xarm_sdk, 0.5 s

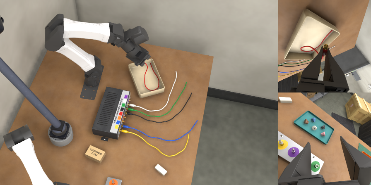R 286 -317 117, 87 17 -47, 44 -70 56, 75. L 270 397 90, 50 12 -86, 50 77 40, 10. Camera 452 -704 1520, -9 54 -84, 98 18 1
right.set_servo_cartesian([285.7, -317.4, 117.2, 130.2, -43.3, 71.1])
right.set_gripper_position(850)
left.set_servo_cartesian([269.7, 396.7, 90.5, 155.2, 18.7, 138.3])
left.set_gripper_position(109)

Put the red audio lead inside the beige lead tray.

left.set_servo_cartesian([288.5, 389.5, 34.0, 160.5, 15.9, 137.8])
left.set_gripper_position(0)
